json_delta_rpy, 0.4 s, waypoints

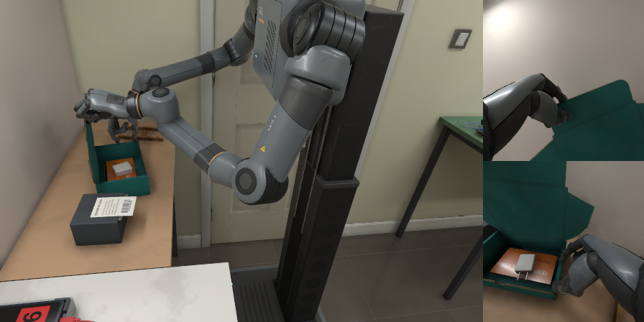R 529 -254 85, -13 49 -86, 99 7 -11, 24, tips 17 17 124, 26 72 124, 6 44 75, -13 40 67. L 582 -58 255, 69 -26 -68, -72 -16 -67, 0, tips 17 -35 124, 24 -57 125, 6 -44 74, -13 -40 66. Base. Camera 328 766 626, -18 -83 -53, -98 17 6

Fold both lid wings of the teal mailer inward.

{"right": {"position": {"x": -3.1, "y": -0.6, "z": -9.6}, "rotation": {"roll": -0.5, "pitch": 1.5, "yaw": 0.0}, "grip": 0.28, "thumb": {"thumb_x": 0.1, "thumb_y": -0.2, "thumb_z": 0.0}, "index": {"index_x": 0.5, "index_y": 6.3, "index_z": 1.9}, "middle": {"middle_x": 0.0, "middle_y": 0.0, "middle_z": 0.1}, "ring": {"ring_x": 0.0, "ring_y": 0.0, "ring_z": 0.1}}, "left": {"position": {"x": -10.0, "y": -3.0, "z": -5.9}, "rotation": {"roll": 4.0, "pitch": -18.0, "yaw": -0.7}, "thumb": {"thumb_x": 1.9, "thumb_y": -20.6, "thumb_z": -7.9}, "index": {"index_x": -0.9, "index_y": 19.2, "index_z": -8.6}, "middle": {"middle_x": 0.0, "middle_y": 0.0, "middle_z": -4.1}, "ring": {"ring_x": -0.1, "ring_y": 0.0, "ring_z": -5.2}}, "base": {"forward": 0.1, "left": 0.0, "turn_left": 0.0}}
